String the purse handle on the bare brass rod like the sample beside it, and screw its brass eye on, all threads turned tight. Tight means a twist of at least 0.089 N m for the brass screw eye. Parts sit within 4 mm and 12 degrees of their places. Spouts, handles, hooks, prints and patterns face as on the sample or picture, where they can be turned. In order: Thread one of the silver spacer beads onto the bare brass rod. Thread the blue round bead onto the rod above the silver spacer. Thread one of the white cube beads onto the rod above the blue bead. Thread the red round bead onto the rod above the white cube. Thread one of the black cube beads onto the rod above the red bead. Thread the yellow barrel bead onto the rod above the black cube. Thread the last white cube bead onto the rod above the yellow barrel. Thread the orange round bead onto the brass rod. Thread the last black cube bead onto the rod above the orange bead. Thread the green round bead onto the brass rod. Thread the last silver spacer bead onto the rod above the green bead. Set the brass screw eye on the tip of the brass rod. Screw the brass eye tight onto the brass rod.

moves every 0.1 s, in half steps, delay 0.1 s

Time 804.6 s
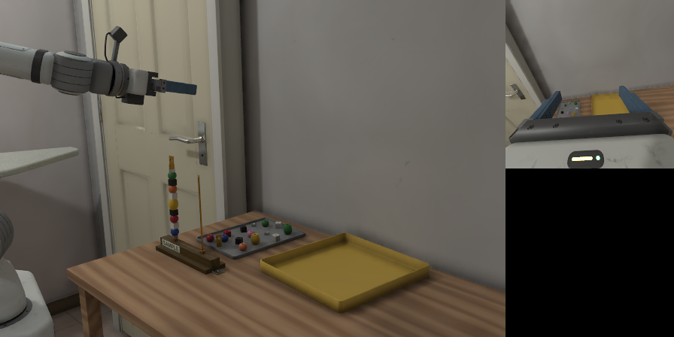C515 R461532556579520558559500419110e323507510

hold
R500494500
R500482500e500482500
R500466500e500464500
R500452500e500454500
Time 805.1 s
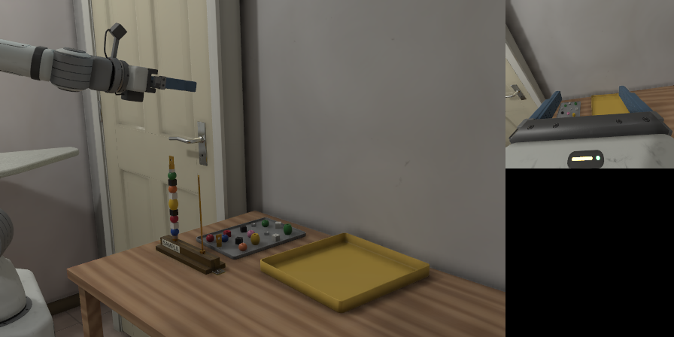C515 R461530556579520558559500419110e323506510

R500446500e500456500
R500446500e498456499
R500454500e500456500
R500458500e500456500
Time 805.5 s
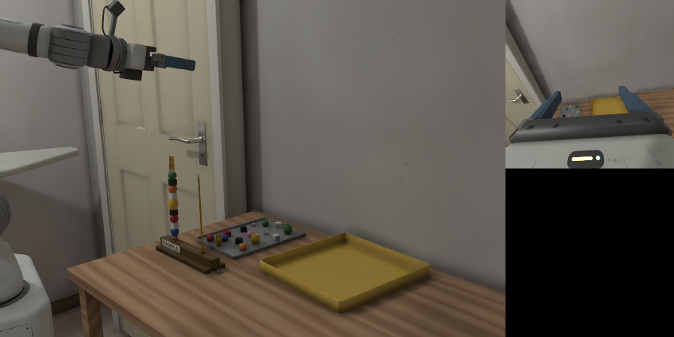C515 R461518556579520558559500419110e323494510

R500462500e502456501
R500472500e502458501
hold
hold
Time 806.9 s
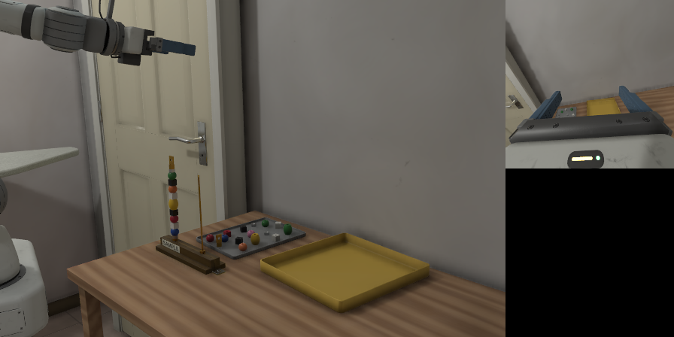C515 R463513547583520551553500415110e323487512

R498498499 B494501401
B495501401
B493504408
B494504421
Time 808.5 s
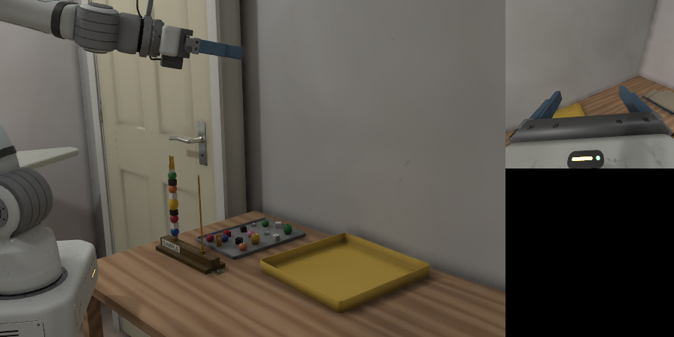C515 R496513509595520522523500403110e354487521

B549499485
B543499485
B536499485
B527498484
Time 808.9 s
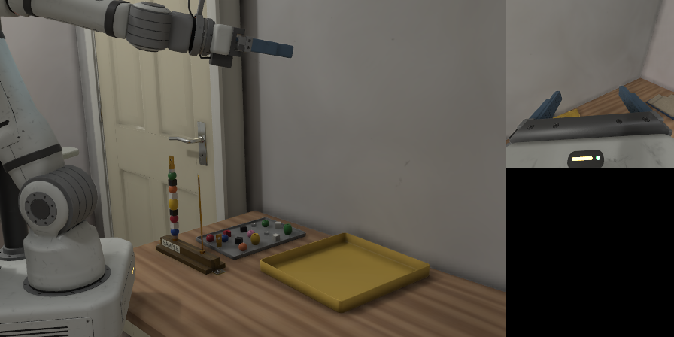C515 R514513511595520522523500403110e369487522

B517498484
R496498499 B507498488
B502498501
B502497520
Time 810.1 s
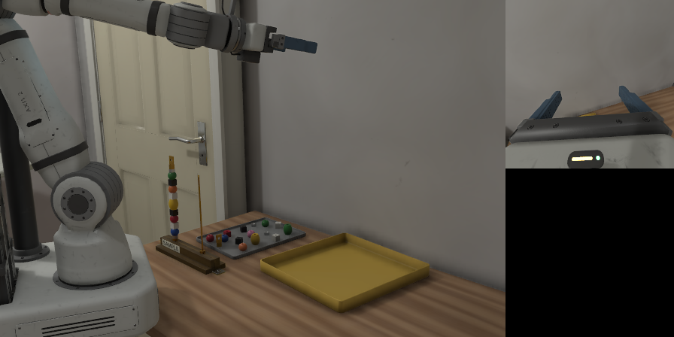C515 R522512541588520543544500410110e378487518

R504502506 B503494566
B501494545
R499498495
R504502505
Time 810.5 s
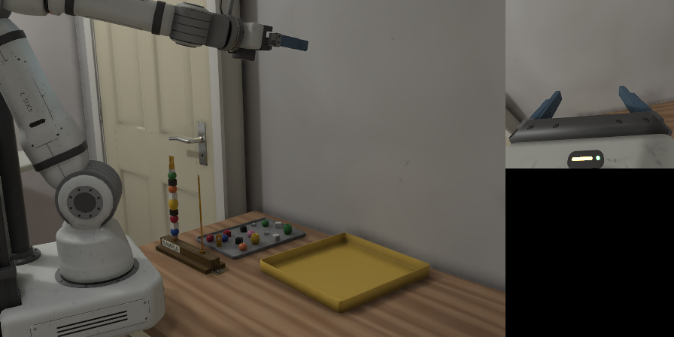C515 R517512557581520555556500417110e379487516

hold
hold
hold
hold
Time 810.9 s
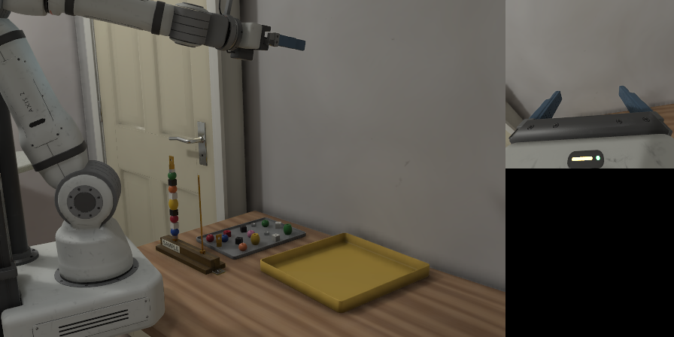C515 R517512560580520557558500419110e379487516

R499500497
hold
hold
hold
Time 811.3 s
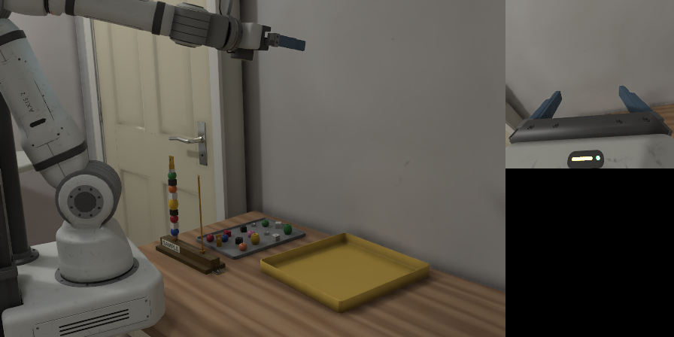C515 R517512560580520557558500419110e379487516

R497516508498494503460 B500500500
R493534514497488505460
R489558524493480507460
R487576534491474511460
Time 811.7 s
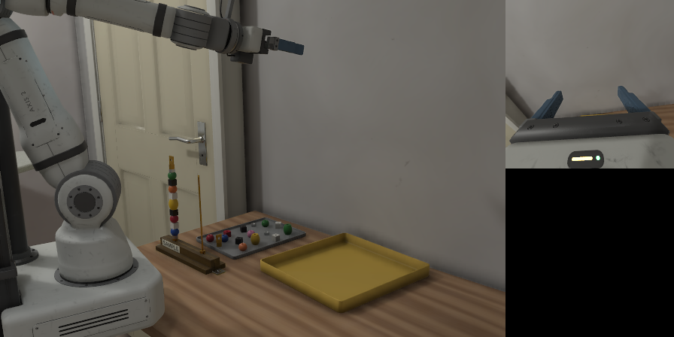C515 R515517562576523561562500422097e381486516

R485588541488468514460
R484590539487466513460
R482592538485468512460
R481592540485468512460
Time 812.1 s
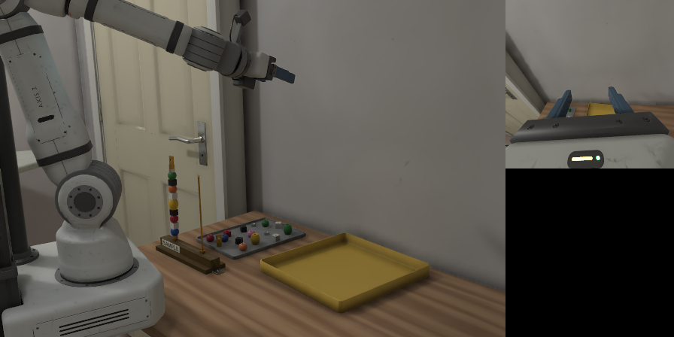C515 R513533569561533572576500435065e390483517

R481592540485468512500
R484592539485466509500
R484592539483466508500
R484592539483466508500
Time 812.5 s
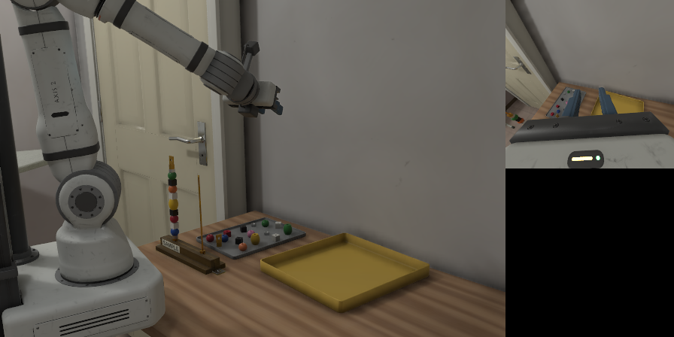C515 R509552577541545579589499454029e405480519

R482590538484468506500
R482592538482468505500
R482590538482468505500
R482590538481466504500
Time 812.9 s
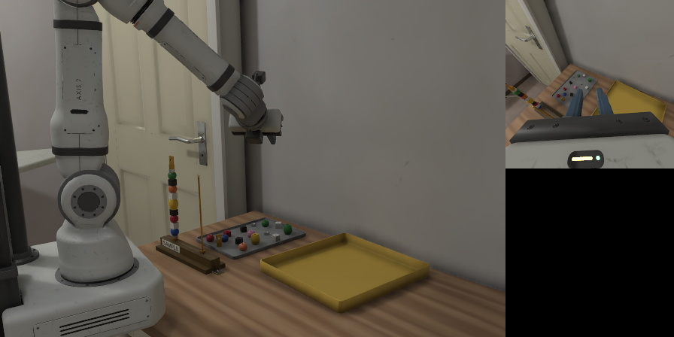C515 R506571586520556580597499476025e424479522

R482592538482468502500
R482592538483468501500
R483588537483468501500
R485582533483470501500
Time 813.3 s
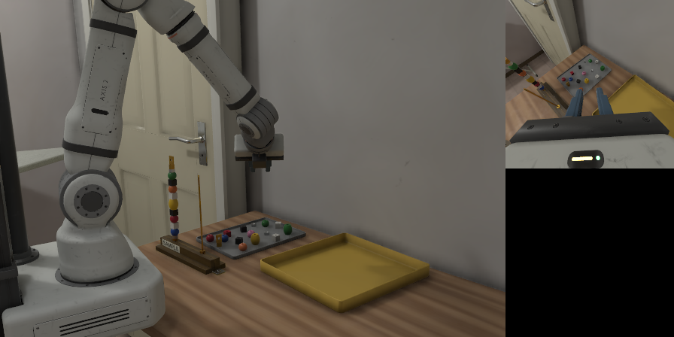C515 R502590594501567575600500499025e442483529

R488566526487476498500
R491546518489484498500
R494522508496492499500
hold
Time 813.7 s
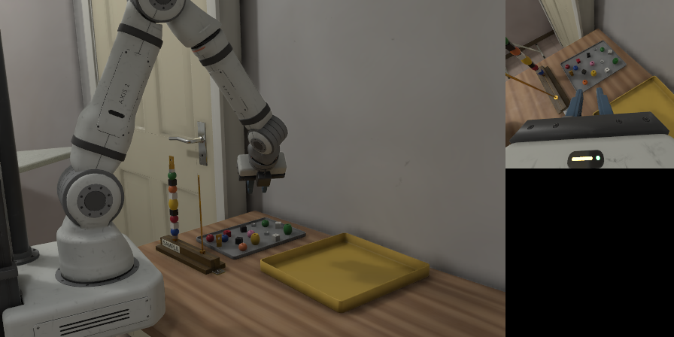C515 R500605600488574566598500518025e455488538

R500500500
hold
hold
hold
hold
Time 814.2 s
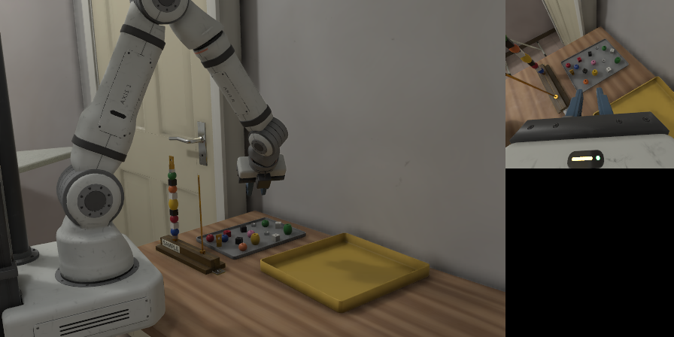C515 R499605600488574566598500518025e455488538

R503508514
R505520532498498499500
R507536558498496499500
R510546576500494500500
R510552586500494500500
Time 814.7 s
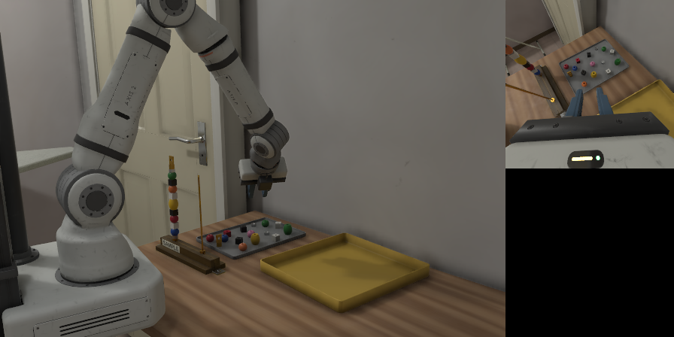C515 R500609606487575565598500519025e459490542

R513554590498494499500
R513556590498494499500
R513556593500494500500
R513556593500494500500
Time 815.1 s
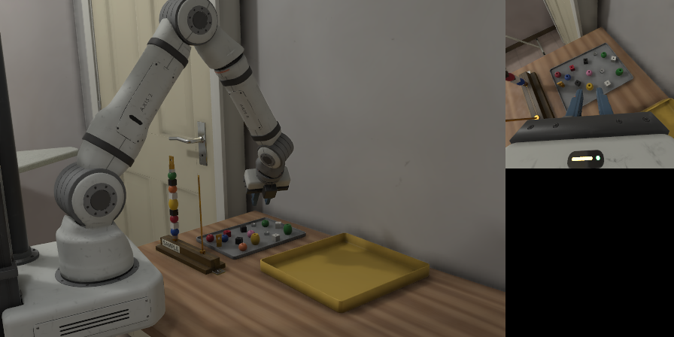C515 R503621627484575564597500525025e470503560

R511554591501496498500
R512554587501496498500
R513550583500496500500
R512540565500496500500
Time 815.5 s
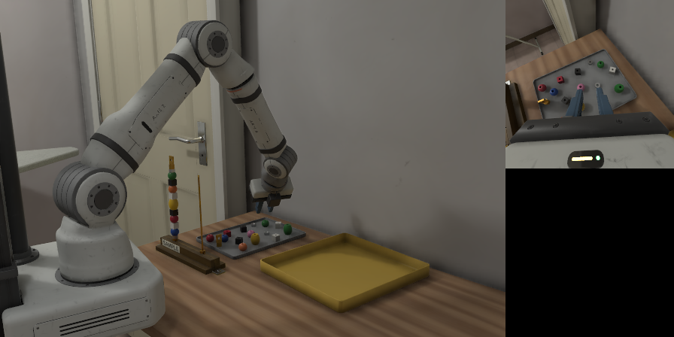C515 R506633645481575563596500528025e475516573

R506526545
R503512521501498498500
hold
hold
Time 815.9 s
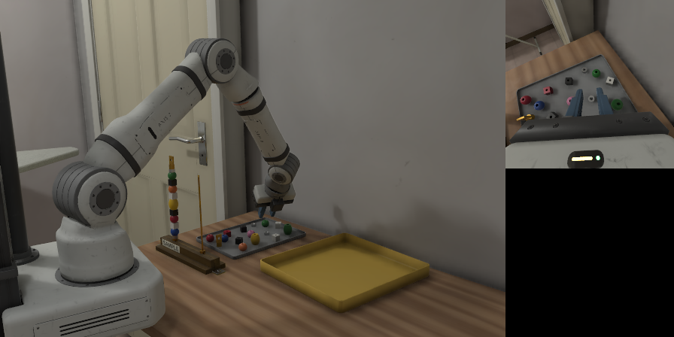C515 R507638653480575563595500530025e476521577

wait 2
R500500500
R499504502
R499508502
R499510502
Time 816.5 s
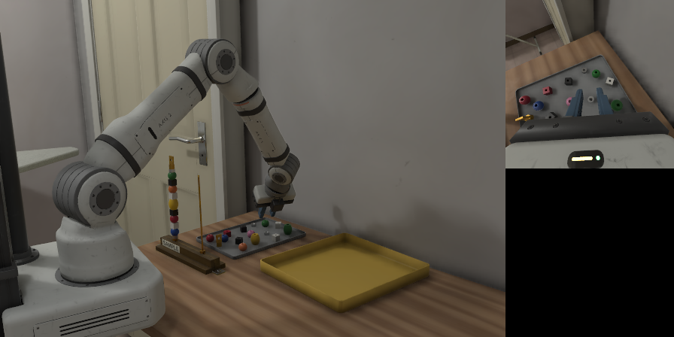C515 R507638653480575563595500530025e476521577

R499512502
R499512502
R499512502
R499510502
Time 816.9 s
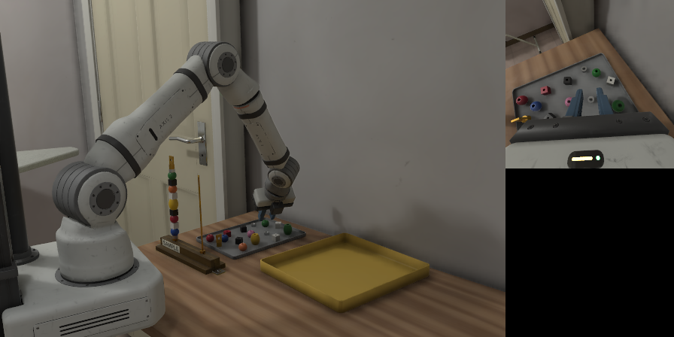C515 R507641654480575563595500530025e477523578

R499510502
R500512500
R500512500
R500512500
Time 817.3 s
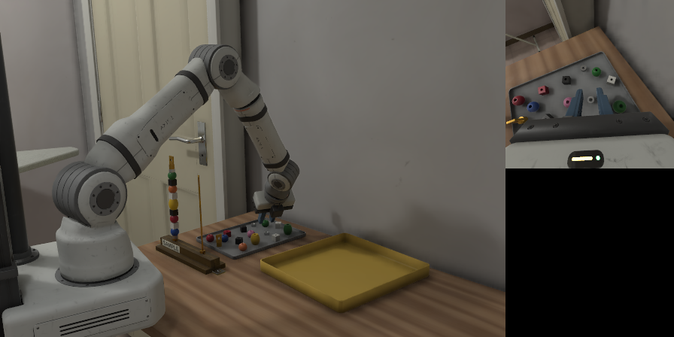C515 R506643654480575563595500530025e478524579

R500512500
R500512500
R500510500
R500510500
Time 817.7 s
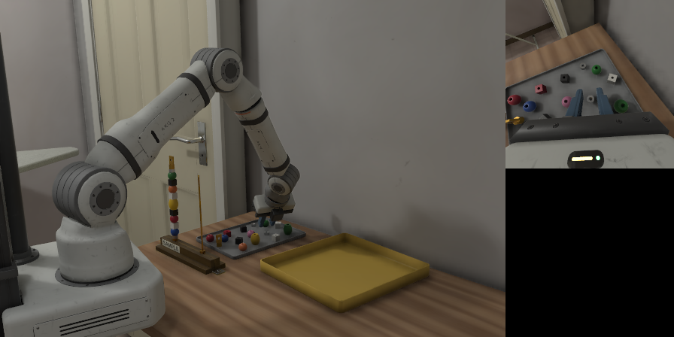C515 R507646654480575563595500530025e479526580

R498512499
R499514497
R500512500
R500510500
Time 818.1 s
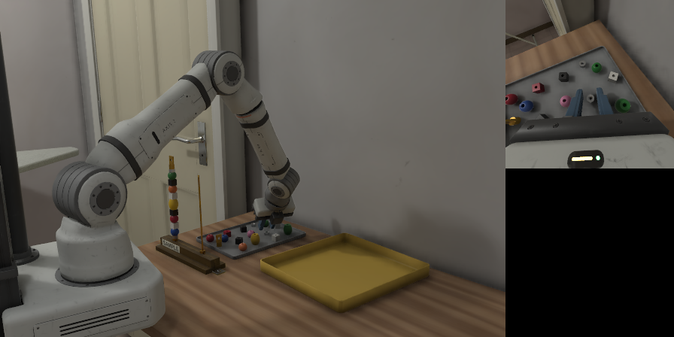C515 R506648654480575563595500530025e479528580

R500508500
R500506500
R500506500
R500506500
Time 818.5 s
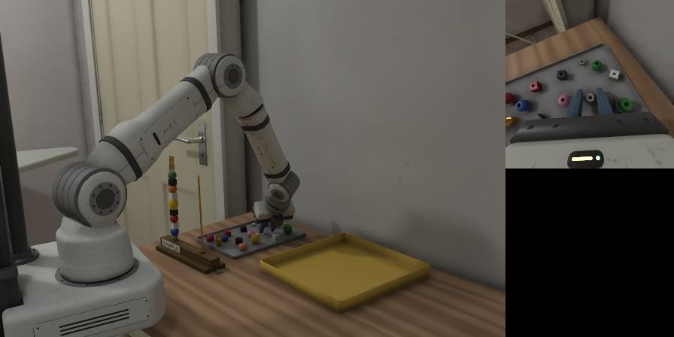C515 R507650654480575563595500530025e480529581

R500506500
R500506500
R500506500
R500506500
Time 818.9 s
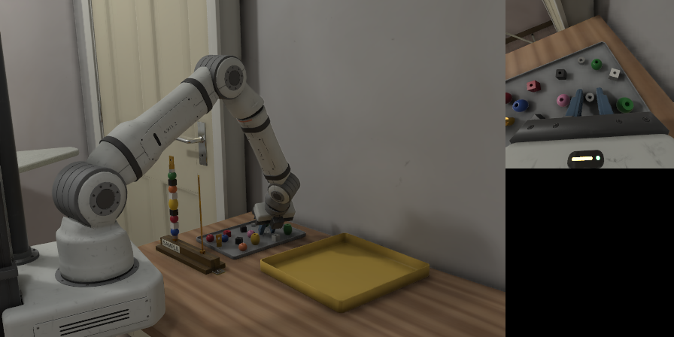C515 R507651654480575563595500530025e480530581

R500500500
hold
hold
hold
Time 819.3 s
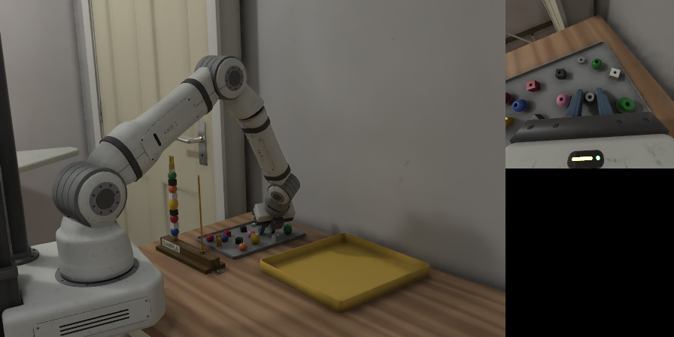C515 R507652654480575563595500530025e480530581

hold
hold
R500498500
R500496500500500500486
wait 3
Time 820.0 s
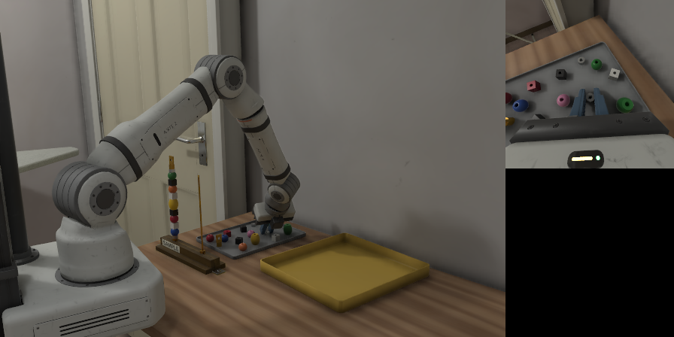C515 R507651654480575563595500530015e480530581

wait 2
R500482500
R498462499
R496446495
R492442487
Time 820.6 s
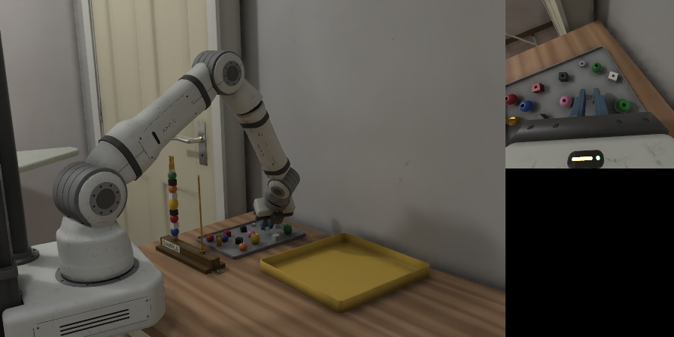C515 R506646654480575563595500530015e479528580

R482434469499496502500
R471426450500492500500
R462422434500488500500
R458424429500488500500
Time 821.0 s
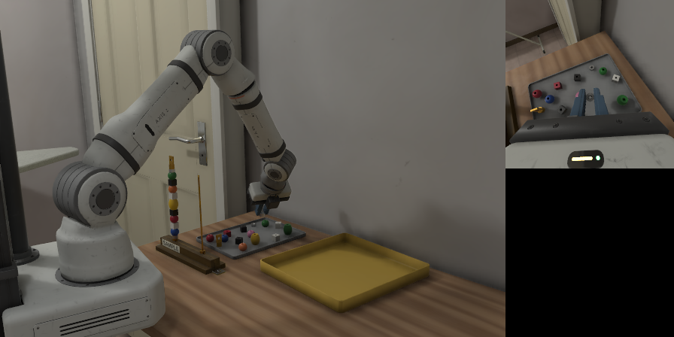C515 R501630645478575562594499534015e472512571

R456426428499488502500
R453426426499486502500
R451426425499484502500
R450428426500484500500
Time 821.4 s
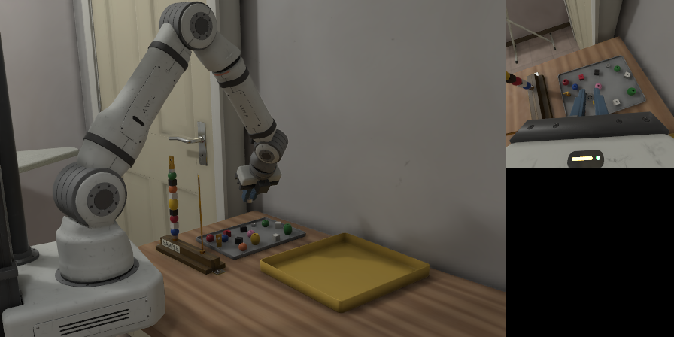C515 R493617632473575560591500542015e466502561

R448430427500484500500
R446432426499484502500
R443434426499484502500
R440436427499482502500
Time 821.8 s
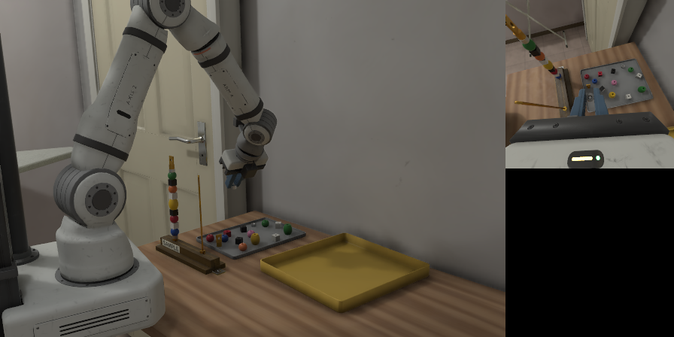C515 R482603616467575556586500551015e454490548

R438440430500480500500
R440446434500480500500
R452458446499484502500
R465470462499488502500
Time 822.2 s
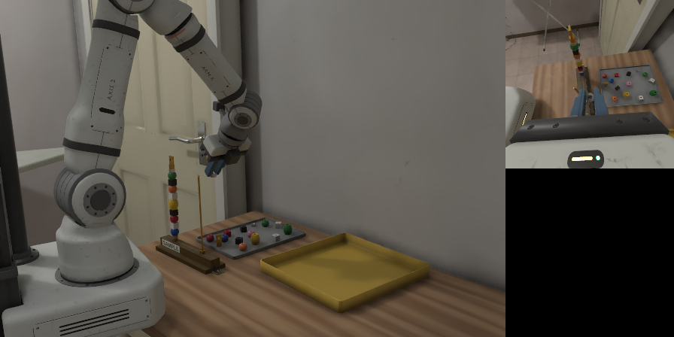C515 R469590601460576551578499562015e437482534

R482484481
hold
hold
hold
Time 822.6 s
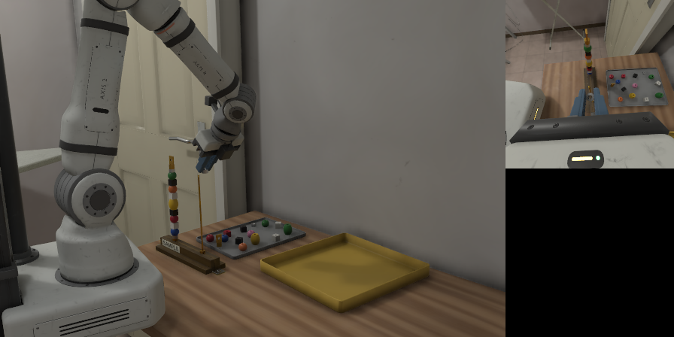C515 R467588599458576550576500564015e434481532

hold
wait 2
R499500502
R495500504
R493502507
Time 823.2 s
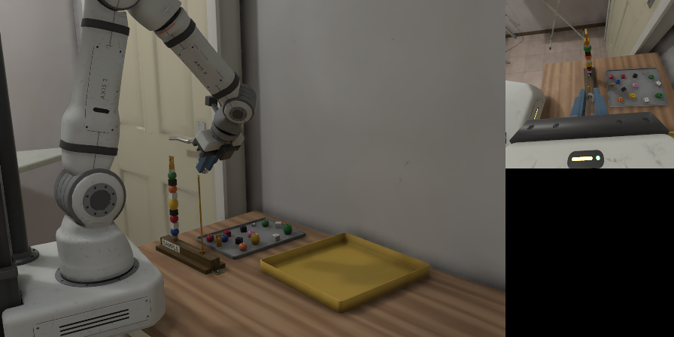C515 R466588599458576550576500564015e434481532

R492502509
R492500509
R490500508
R490500508
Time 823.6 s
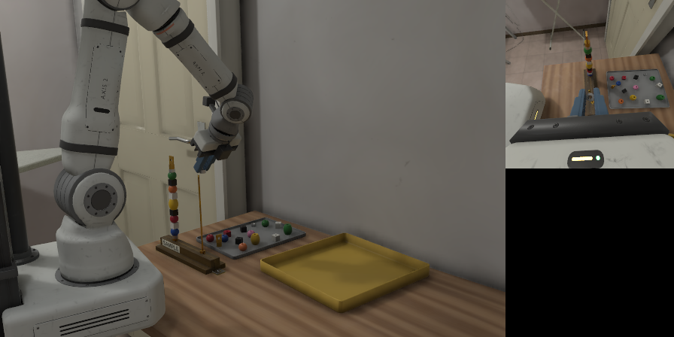C515 R465589601458576550576500564015e434481532

R493502507
R493502507
R492502509
R492502509500498500500
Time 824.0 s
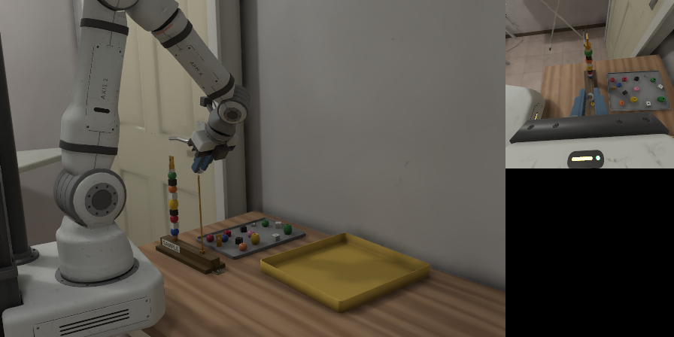C515 R463589603458576550576500564015e433481533

R493504507
R495506504
R497508501
R500510500
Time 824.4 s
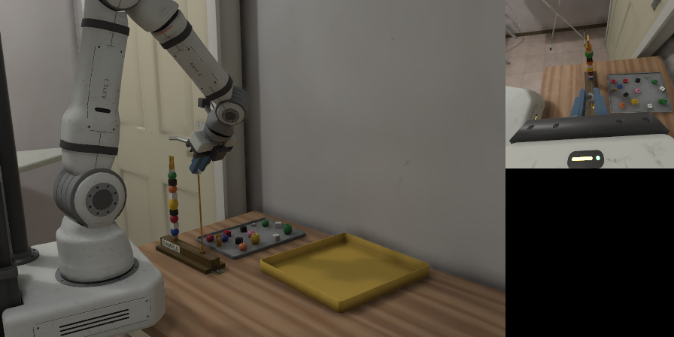C515 R462590604457576550576500565015e434481533

R500512500
R500510500
R498510499
R500508500
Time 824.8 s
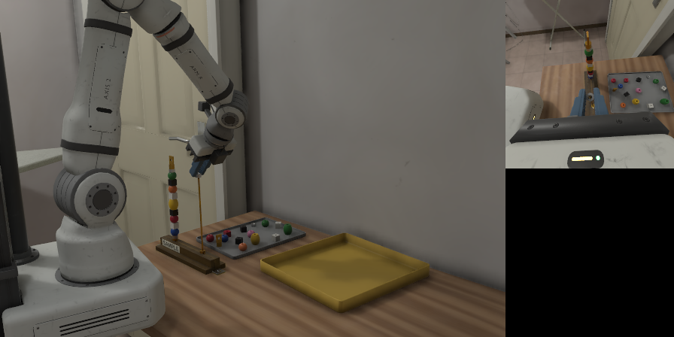C515 R462592604457575550576500565015e435482535

hold
hold
hold
R500516500
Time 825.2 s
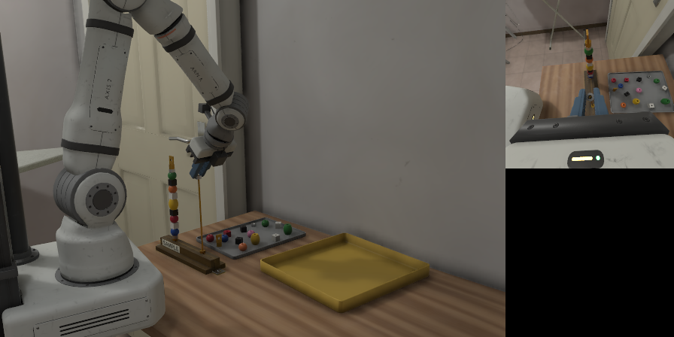C515 R462593604457576550576500565015e436482535

R500536500
R500562500
R500582500
R500596500
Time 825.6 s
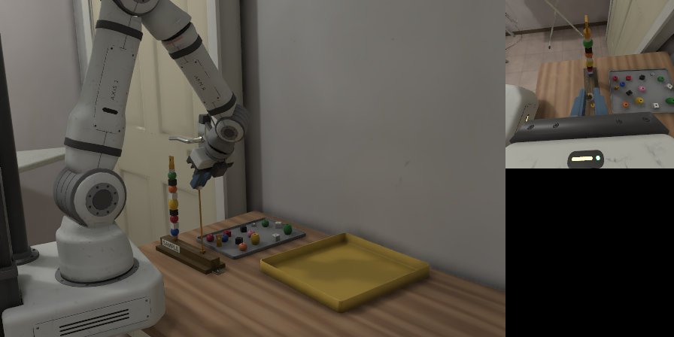C515 R462602604457575550576500565015e441483539

R501604498
R501606498
R500604500
R500596500
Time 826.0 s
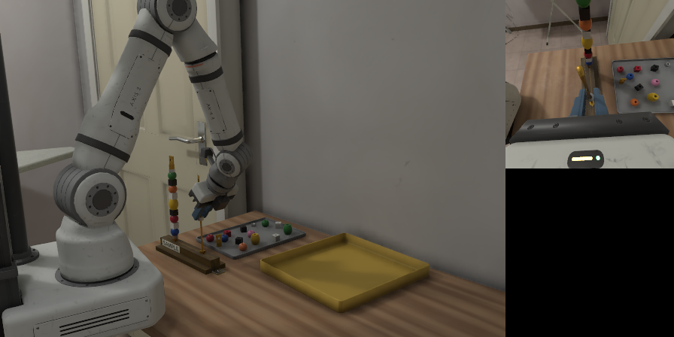C515 R462624604457575550576500565015e457492551

R500586500
R501564498
R500542500500500500514
R500520500
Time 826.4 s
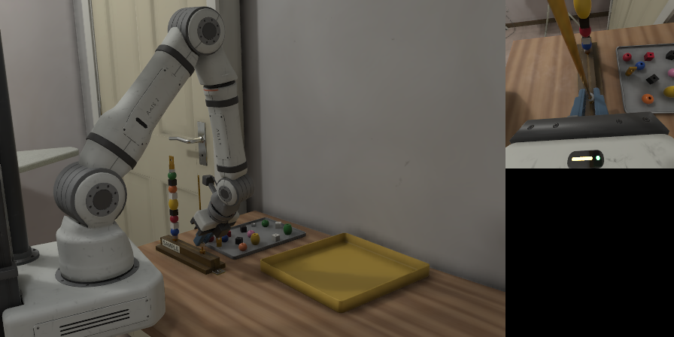C515 R462640604457575550576500565015e471506562

hold
hold
hold
hold
